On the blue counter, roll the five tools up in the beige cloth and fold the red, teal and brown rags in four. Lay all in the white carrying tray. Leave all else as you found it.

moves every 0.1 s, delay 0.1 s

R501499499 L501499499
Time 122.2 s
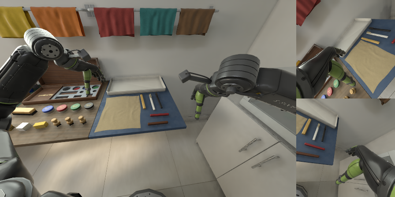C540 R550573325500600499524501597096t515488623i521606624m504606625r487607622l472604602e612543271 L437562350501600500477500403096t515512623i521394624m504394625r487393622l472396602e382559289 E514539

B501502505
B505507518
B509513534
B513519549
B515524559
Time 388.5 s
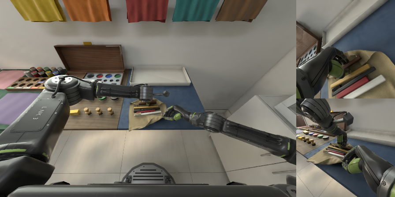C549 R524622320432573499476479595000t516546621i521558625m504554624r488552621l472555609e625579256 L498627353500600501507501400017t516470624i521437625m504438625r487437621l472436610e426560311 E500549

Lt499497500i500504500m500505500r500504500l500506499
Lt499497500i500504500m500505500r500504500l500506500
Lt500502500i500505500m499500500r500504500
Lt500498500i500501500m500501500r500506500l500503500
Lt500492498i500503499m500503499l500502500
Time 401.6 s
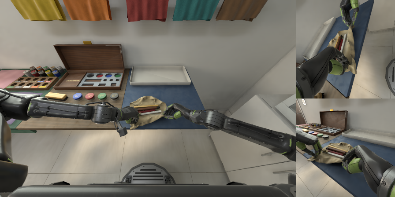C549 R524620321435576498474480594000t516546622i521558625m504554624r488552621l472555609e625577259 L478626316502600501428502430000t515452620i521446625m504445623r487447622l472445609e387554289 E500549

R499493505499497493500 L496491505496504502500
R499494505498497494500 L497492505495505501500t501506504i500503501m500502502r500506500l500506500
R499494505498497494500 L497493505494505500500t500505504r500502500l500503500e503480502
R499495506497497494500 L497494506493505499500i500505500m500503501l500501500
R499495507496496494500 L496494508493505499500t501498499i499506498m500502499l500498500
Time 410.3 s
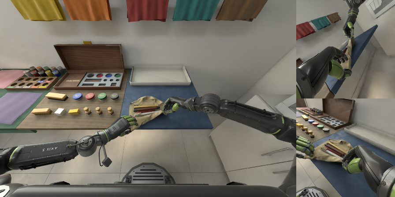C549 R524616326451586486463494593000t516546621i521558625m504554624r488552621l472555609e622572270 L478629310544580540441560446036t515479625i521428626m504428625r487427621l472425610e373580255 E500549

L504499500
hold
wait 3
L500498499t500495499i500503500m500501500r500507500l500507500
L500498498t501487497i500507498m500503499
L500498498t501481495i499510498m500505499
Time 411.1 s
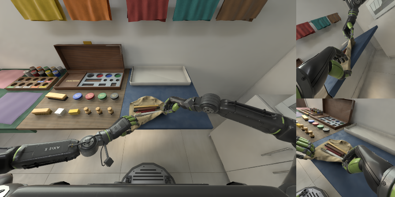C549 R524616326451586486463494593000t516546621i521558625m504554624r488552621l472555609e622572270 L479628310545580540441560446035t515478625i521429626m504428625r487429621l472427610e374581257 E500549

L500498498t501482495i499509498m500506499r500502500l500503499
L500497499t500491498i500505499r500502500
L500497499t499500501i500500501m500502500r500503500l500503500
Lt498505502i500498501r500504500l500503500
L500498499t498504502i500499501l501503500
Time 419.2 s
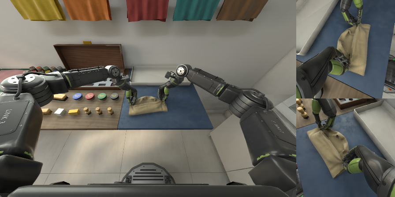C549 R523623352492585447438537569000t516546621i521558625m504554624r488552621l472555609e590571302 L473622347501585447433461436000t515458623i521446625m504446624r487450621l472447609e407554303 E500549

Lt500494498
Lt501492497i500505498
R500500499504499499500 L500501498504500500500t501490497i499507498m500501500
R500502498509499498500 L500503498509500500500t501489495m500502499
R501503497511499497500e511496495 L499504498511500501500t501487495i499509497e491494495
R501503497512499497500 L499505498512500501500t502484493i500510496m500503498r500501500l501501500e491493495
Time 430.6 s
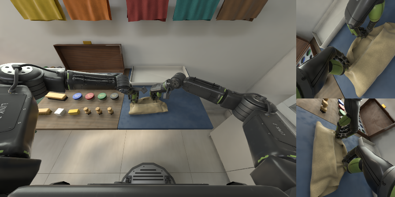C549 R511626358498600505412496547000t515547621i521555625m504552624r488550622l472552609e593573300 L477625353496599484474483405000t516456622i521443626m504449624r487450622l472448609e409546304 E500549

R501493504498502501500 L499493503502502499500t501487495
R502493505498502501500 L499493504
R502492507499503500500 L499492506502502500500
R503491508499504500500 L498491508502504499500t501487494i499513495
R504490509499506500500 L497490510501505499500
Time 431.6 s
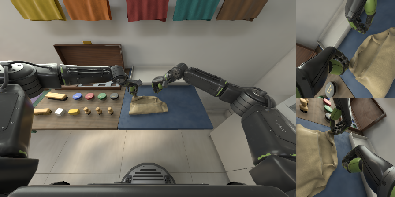C549 R515618368499600500421499561000t515544624i521555626m504550626r488548622l472550609e590569302 L475616362496599491462490408000t516455622i522443626m504450623r487451622l472449609e407544303 E500549

R503492506500505499500t500503499i500495498m500499499 L498493507501502500500
L500496503501501500500
R500498500500500500500 L500498500
hold
hold
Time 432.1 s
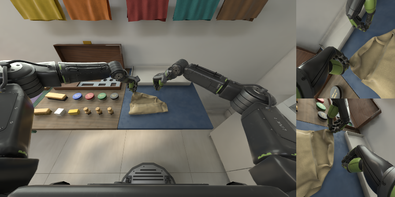C549 R516615371500600500425500566000t515543624i521553626m504551625r488551622l472553609e589567303 L474614366496600492458491410000t516455622i522443626m504450623r487451622l472449609e407543303 E500549

hold
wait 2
R499499496500496500500t500501499i500498499m500501500r500501500l500501500
R498500493500492500500t500495500i500503500m500506500r499507500l500506500
R497502491500489501500t500488501i500510500m500507499r500511500l500509500
R497502489501487501500t500486501i500511500m500513500r500508499l500511500
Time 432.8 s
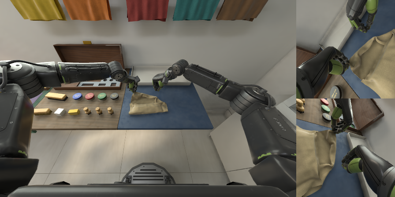C549 R515615369500600500419500559000t515541624i521555625m504554625r487555622l472557609e589567303 L474614366496600492458491410000t516455622i522443626m504450623r487451622l472449609e407544303 E500549

R497502488501486501500r500509500l500509500
R497503488500486500500
R496503489500487500500
R496503489500488501500
R498505490501489500500
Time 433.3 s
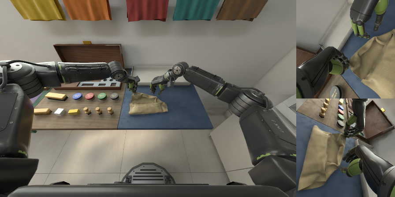C549 R513617363499600501407498537022t515529624i521565626m504565625r487566622l472567609e589570303 L474614366496600492458491410000t516455622i522443626m504450623r487451622l472449609e407544303 E500549

R499506490501490500500
R498507490501490500500
R498508491502491499500
R498508493502494499500
R499507494501496500500
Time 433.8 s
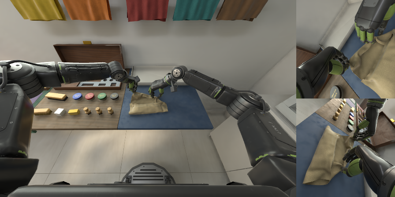C549 R512621359499600503402498520022t515528624i521565626m504565625r487566622l472567609e589573302 L474614366496600492458491410000t516455622i522443626m504450623r487451622l472449609e407544303 E500549

R500507497
R500507499500499500500
R500507499
R500506499
R500504499
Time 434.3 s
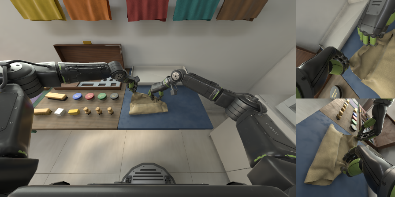C549 R512626358499600503401498517022t515528624i521565626m504565625r487566622l472567609e588576301 L474614366496600492458491410000t516455622i522443626m504450623r487451622l472449609e407544303 E500549

R500503499
R500502499
hold
hold
hold
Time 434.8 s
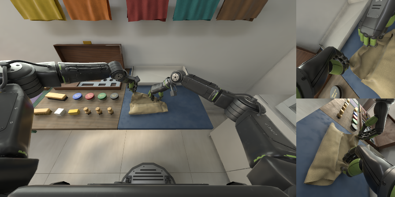C549 R512627358499600503401498517022t515529624i521565626m504565625r487566622l472567609e588576301 L474614366496600492458491410000t516455622i522443626m504450623r487451622l472449609e407544303 E500549

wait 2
R500500500
R500501500t500503500i500497500m500497500r500496500l500497500
R500501500t500508498i500496499m500499500r500494500l500494500
R499501500t501515496i499492498m500497499r500494500
Rt502520493i499490496m500496498r500496500l501496500e499498501
Rt501514495i499492497
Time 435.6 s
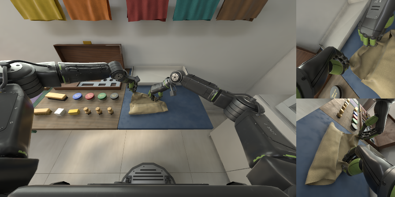C549 R512628359499600503401498517007t516539622i521559624m504563624r487560622l472562609e587577301 L474614366496600492458491410000t516455622i522443626m504450623r487451622l472449609e407544303 E500549

Ri500496499r500498500
R499498499t500505498l500499500
Rt501506498i500495499m500498500
R499499499t501507498i500494498r500499500l500499500
R499499499m500498500r500499500l500498500
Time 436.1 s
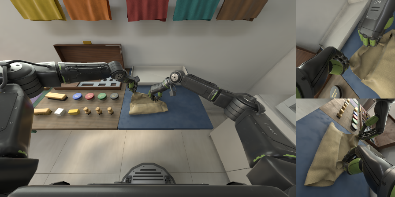C549 R511628358499600503401498517000t516545620i521557624m504559623r487558622l473560609e587576302 L474614366496600492458491410000t516455622i522443626m504450623r487451622l472449609e407544303 E500549

Rt501508497i500493498m500498500r500498500
R499499499l500498500
Ri499492498m500498500
Rt501508497r500499500l500499500
R500499499t501509497m500498500r500499500l500499500
Ri500491497r500498500l500499500
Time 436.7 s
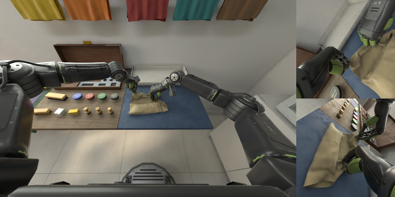C549 R511628358499600503401498517000t516545621i520557625m504557624r487555622l472557609e587576302 L474614366496600492458491410000t516455622i522443626m504450623r487451622l472449609e407543303 E500549

Rt501510496m500498499l500499500
Rt501510496m500497499l500498500
Rr500499500
hold
Rt501511496i499490497
hold
Rr500499500
Rt501512495i499489496m500497499l500499500
R500499499
R500498500r500499500 L500499500500501500500
R501495501499501500500m500497499 L500498500
R501493501 L500498500500502500500
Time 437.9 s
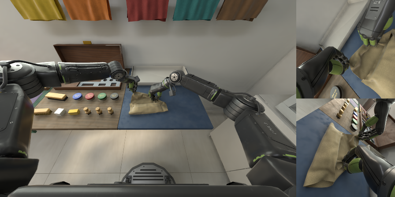C549 R511627359499600503401498517000t516545622i521556625m504555624r487552622l472554609e587576302 L474614366496600492457491410000t516455622i522443626m504450623r487451622l472449609e407544303 E500549

R501492501498501501500 L499498500500502500500
R501491502498502501500 L499498500500502500500
R501490503499503500500 L499498501500502500500
R503490504500504500500 L499498502500502500500
R504490506500506500500 L499498502
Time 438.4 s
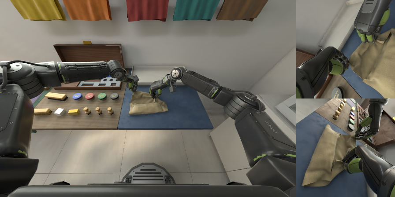C549 R512623360498600500402498521000t516545622i521556625m504555624r487552622l472554609e587574303 L474613367496600492454491412000t516455622i522443626m504450623r487451622l472449609e407544303 E500549

R506488509500508500500 L500498501500501500500
R507487511500510499500 L499498501
R508487513500511499500 L499497502501501500500
R508488513500512499500 L499497503500501500500
R508488513500512499500 L499497502500501500500
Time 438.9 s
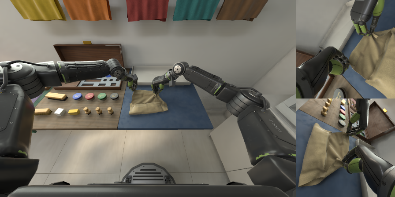C549 R515617366499600500407499537000t516545622i521556625m504555624r487552622l472554609e588571303 L473612369496600493452492413000t516455622i522443626m504450623r487451622l472449609e407544303 E500549

R507489511500510500500 L500498501
R506491509500508500500 L500498501
R505493506500507499500 L500498501500501500500
R502496503
hold
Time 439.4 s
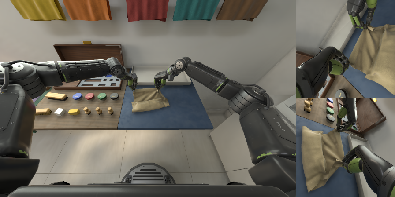C549 R518613372500600500415500552000t516545622i521557625m504555624r487552622l472554609e588567304 L473612370496600492451491413000t516455622i522443626m504450623r487451622l472449609e407544303 E500549

hold
hold
hold
R501495496 L500493495501500500500
R501492492501501501500e507495498 L501486492
R501489490 L501481489502501499500
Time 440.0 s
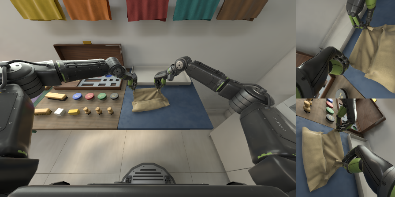C549 R518612371500600500415500552000t516545622i521557625m504555624r487552622l472554609e588567303 L473610369496600493451492413000t516455622i522443626m504450623r487451622l472449609e407544303 E500549

R501488488 L501480487503501498500
R500488488500501501500 L501482485
R501490488 L501485485502501499500
R501493487l500499500 L502489485502501499500e493492494
R501495486501501501500 L502491483502501499500
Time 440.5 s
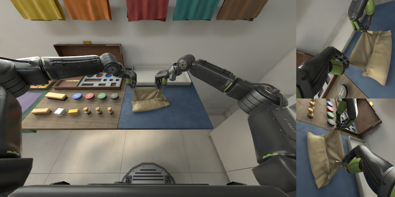C549 R519607365499600501416499554000t516545622i521556625m504555624r487552622l472554609e593564301 L474601362498600498449497414000t516455622i522443626m504450623r487451622l472449609e402539299 E500549

R501496486 L501492482502502499500
R501497485 L501494481501502498500
R500497485500501501500 L501495481501502498500
R501498485 L501497480502502499500
R501500485 L501499480502502499500
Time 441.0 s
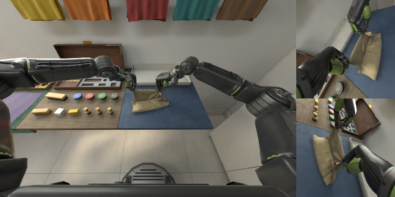C549 R519606358497600502417497555000t516545622i521556625m504555624r487552622l472553609e599564298 L475599353501600501446501416000t515454622i522443626m504450623r487451622l472449609e396538295 E500549

R501502484 L502502480501501499500
R500504484500501501500 L501505480501501499500e494501495
R500505485 L501507480502502499500
R501506485501501501500 L501508481502502498500
R501507486 L501510481502502498500
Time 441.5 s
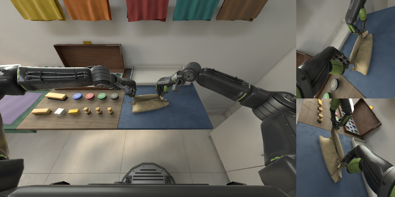C549 R519608350496600502417495556000t516545622i521556625m504555624r487552622l472553609e603565295 L475601343503600505444505417000t515454622i522443626m504450623r487451622l472449609e391539291 E500549

R501509487 L501511481
R500509487500501501500 L501513481502501499500
R501510488 L501514482502502498500
R501511488501501501500e504502495 L501515482502502498500
R500510490 L501515484
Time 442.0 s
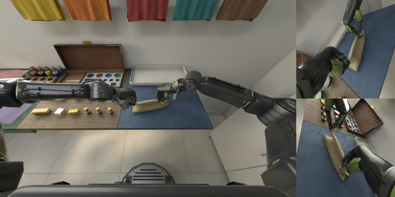C549 R520613344495600503418494558000t516545622i521556625m504555624r487552622l472553609e607568291 L476609334506599508442510419000t515454622i522443626m504450623r487451622l472449609e387545289 E500549

R500509492 L500515487501501499500
R500509492 L500514490501502499500
R501508493 L501513492e499509500
R501508494 L501513493501501499500e501507501
R501508495e501504498 L501512493e500508499
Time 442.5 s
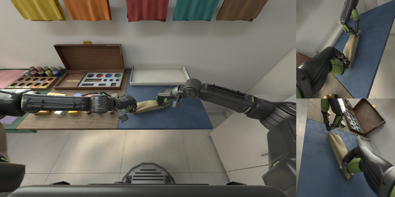C549 R520619340494600504419493558000t516545622i521556625m504555624r487552622l472553609e609570289 L476617328508599510440513421000t515454622i522443626m504450623r487451622l472449609e386552287 E500549

R501506495 L500509495501501500500
R500503497 L500506497
R500502498 L500504497
R500500499 L500501498
hold
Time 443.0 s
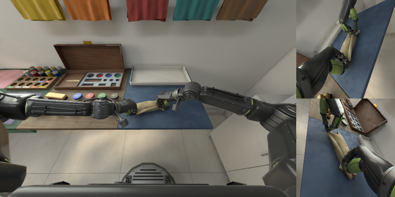C549 R520621338494600504419493558000t516545622i521556625m504555624r487552622l472553609e609571288 L477621327508599511439514422000t515454622i522443626m504450623r487451622l472449609e386555287 E500549

hold
hold
R500501497 L500501497
R500504495 L500503495
R500506493 L500504493
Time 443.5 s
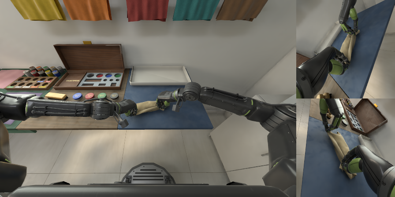C549 R520622338494600504419493558000t516545622i521556625m504555624r487552622l472553609e609571287 L477622326508599511439514422000t515454622i522443626m504450623r487451622l472449609e386555287 E500549

R500506492 L501504492
R500505492 L501504493
R500503494 L500503495
R501501496t500505497i500494497m500500499r500503500l500504500
Rt500493501i500502499m500506501r500508500l500509500
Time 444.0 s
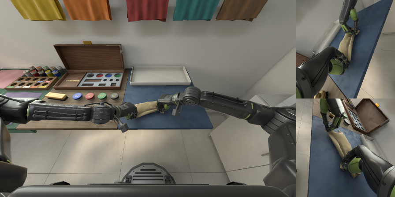C549 R520625335494600504419493558000t516545622i521556625m504555624r487552622l472553609e610573286 L477624323508599511440514422000t515454622i522443626m504450623r487451622l472449609e385558287 E500549

R501499498t499484502i500508500m500510501r501510500l500512500
R501498498500501500500t499483503i500509501m500509502r501508499
R501495498500503500500t499489502i500507501m500505501r500507500l500507500
R501491498500504499500i500502500
R501487498499506499500
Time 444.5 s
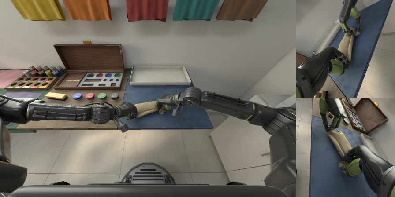C549 R521624334495600504420493560022t515528625i521565626m504565626r488564621l472567609e611573285 L477624323508599511440514422000t515454622i522443626m504450623r487451622l472449609e385558286 E500549

R501484498499508499500
R501484498499508498500
R501487499499507498500t500501500
R500493499
R500497499500501500500
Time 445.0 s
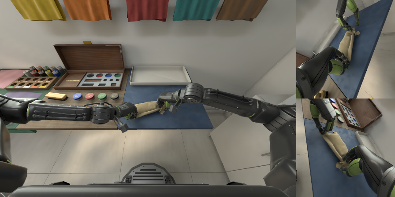C549 R521617333498600503429496570022t515528625i521565625m504565626r487565622l472568609e610571287 L477624323508599511440514422000t515454622i522443626m504450623r487451622l472449609e385558286 E500549

hold
hold
R499499500500501500500t500495500i500505500m500505500r500506500l500505500 L499500497
R499498500500502500500t500491500i500509500m500509500r500510500l500509500 L498500494
R499497500500502500500r500508500 L498501493
R498496501500502500500t500497500i500503500m500503500r500503500l500503500 L498501494t502488495m500501500
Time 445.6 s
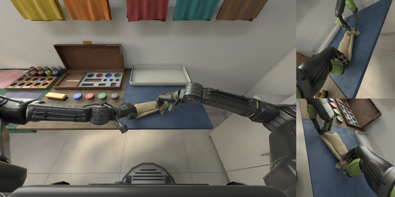C549 R521617334498600502430497571031t515524625i521570625m504570626r487571622l472573610e610571287 L476624322508599511439514422000t515454622i522443626m504450623r487451622l472449609e385558286 E500549

R498495502500503500500t500488500i500512500m500511500r500511500l500511500 L498500496t501495498i499508497m500497501r500496500l499496500
R498495502499503499500i500511500 Lt500508501i499499499m500490502r500492500l499493500
R497495502498503498500l501508499 L499499498t500516502i499492499m500488501r500488500l500486500
R496496503498504498500t501498499i500501500m500502499r500502500l501501499 L499499498t500513503i500495500m500493501r500492500l500492500
R496496503499505499500t501492499i500508500m500508499r500508500l501505499 L498497498t500515502i500489501m500490501r501491499l501488500
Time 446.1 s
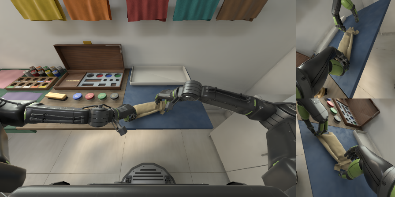C549 R520615335499600501433499575058t514510625i521584625m504583626r487584622l472586609e608570289 L475625321508599511440514422005t515461623i521442625m504441625r487443622l471441609e384559285 E500549

R496495502499505499500t500492500 L497494497499500501500i500493500r500490500l501491500
R495494502499505499500t500493500 L497489497498500502500t500506500
R494495503499506499500l500503499 L496487498497500502500
R494497503499507499500 L495486499497500502500
R493498504499507499500t500497500i500503500m500503500r500503500l499504499 L493485499497500502500t500504500i500496501m500495500r500496500l500496500
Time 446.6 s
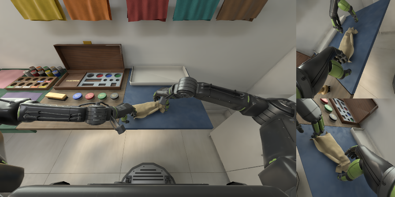C549 R517613337501600498441502581074t515502624i521591625m504591625r487592622l473592608e604570294 L474621320506599508439510421029t515475625i521431625m504431626r487430622l473428609e383555284 E500549

R491498504499508499500 L489485500498500502500t500508500i500492501m500492500r500492500l500492500e494484492
R489499504499509500500l500502499 L484485501498499502500i500493500e491483488
R486499504499509500500 L478485501
R483500505499510500500 L472484502498498501500r500499500
R482500505499511500500 L468484503498498502500
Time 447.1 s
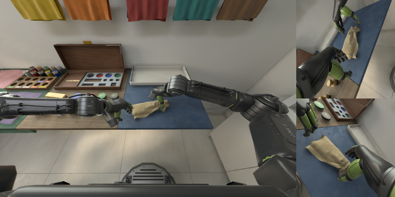C549 R512613339501600496455505589080t515499624i521594625m503594625r487595622l473594608e596570299 L466614320503600504440505420044t515483625i521424626m504423626r487423622l473421609e378547278 E500549

R482500505499511500500e475500513 L466484504498498502500
R483500505499511500500e478500511 L467486503
R485500504500510500500e480501509 L470487503499498501500
R488500502500507500500e483501507 L476489502499498501500
R491500502500505500500 L482491502499499502500
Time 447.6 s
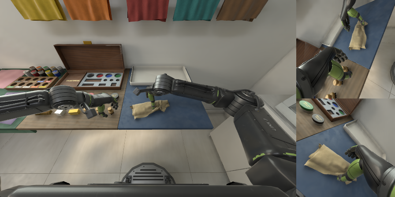C549 R503613342500600493474506596080t515499624i521594625m503594625r487595622l473594608e584571305 L449606322501600501443502418045t515483625i521423625m504423626r487422622l473420609e371545261 E500549

R496500501500503500500 L491494501
hold
L501499499500500500500
hold
hold
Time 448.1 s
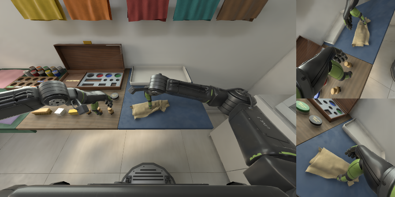C549 R500614343500600493478507597080t515499624i521594625m503594625r487595622l473594608e580571307 L444604322500600500443500418045t515483625i521423625m504423626r487422622l473420609e369545257 E500549

R505499497498499500500
R510499495495499501500
R515499494494498501500
R517500494493498500500
R517500493492498500500
